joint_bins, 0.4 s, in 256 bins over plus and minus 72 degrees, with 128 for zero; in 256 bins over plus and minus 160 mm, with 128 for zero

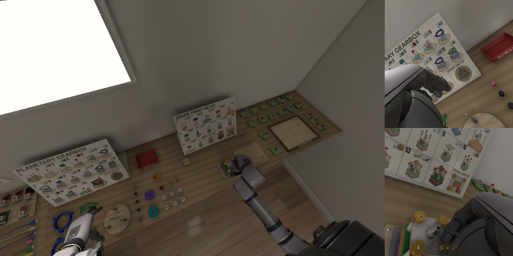R joints -28 12 114 -17 -59 49, 314 -376 104, 1 0 -100, 82 -58 0, 7, tips 12 37 123, 21 58 124, 5 61 125, -12 43 55, -28 41 51. L joints -19 19 133 11 -76 13, 370 320 220, 0 0 -100, -100 0 0, 96, tips 15 12 123, 26 -105 124, 5 -106 125, -16 -106 122, -40 -102 103. Torso joints 711. Base. Head -28 58. Camera 221 -32 910, 47 -25 -85, -47 -88 0

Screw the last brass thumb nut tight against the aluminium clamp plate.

129 126 127 125 126 131 0 128 129 127 128 127 128 128 127 128 128 128 128 128 128 128 128 128 128 128 128 128 255 128 128 128 128 128 128 128 128 128 128 128 128 128 128 128 128 128 128 128 128 128
